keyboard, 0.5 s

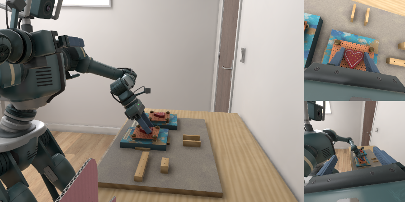R -230 41 664, 27 7 96, 94 -24 -24, 110. L -3 382 1031, 59 80 -8, -12 0 -99, 58. Base. Camera 458, 1 25 97, 100 -2 0

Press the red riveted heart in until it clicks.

L> r3 w1 z10
